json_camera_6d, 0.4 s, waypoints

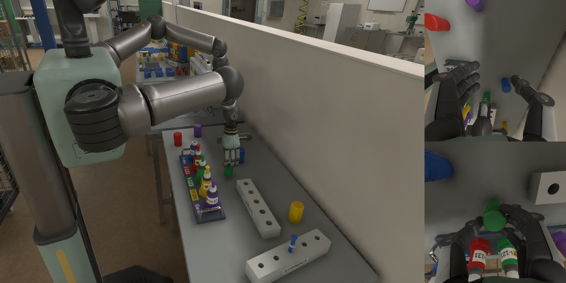R 73 92 1146, -3 89 46, 26 45 -85, 37, tips 0 -29 144, 23 16 146, 0 26 146, -23 8 147. L 34 -155 1292, -2 87 50, 96 -13 26, 56, tips 0 38 145, 23 -36 147, 0 -36 147, -23 -36 147. Base. Camera 721, 2 -87 -49
{"right": {"position": [0.073, 0.092, 1.146], "rotation": [0.966, -0.096, 0.239, 0.256, 0.452, -0.855], "gripper": 0.037, "thumb": [0.000, -0.029, 0.144], "index": [0.023, 0.016, 0.146], "middle": [0.000, 0.026, 0.146], "ring": [-0.023, 0.008, 0.147]}, "left": {"position": [0.034, -0.155, 1.292], "rotation": [-0.289, -0.478, 0.829, 0.957, -0.130, 0.259], "gripper": 0.056, "thumb": [0.000, 0.038, 0.145], "index": [0.023, -0.036, 0.147], "middle": [0.000, -0.036, 0.147], "ring": [-0.023, -0.036, 0.147]}, "base": [0.000, 0.000, 0.000]}

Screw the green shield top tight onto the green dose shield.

{"right": {"position": [0.061, 0.040, 1.108], "rotation": [0.908, -0.182, 0.377, 0.419, 0.430, -0.800], "gripper": 0.022, "thumb": [0.000, 0.001, 0.132], "index": [0.023, 0.000, 0.140], "middle": [0.000, 0.010, 0.142], "ring": [-0.023, -0.009, 0.139]}, "left": {"position": [0.034, -0.155, 1.291], "rotation": [-0.289, -0.479, 0.829, 0.957, -0.130, 0.258], "gripper": 0.056, "thumb": [0.000, 0.037, 0.145], "index": [0.023, -0.037, 0.147], "middle": [0.000, -0.036, 0.147], "ring": [-0.023, -0.036, 0.147]}, "base": [0.000, 0.000, 0.000]}
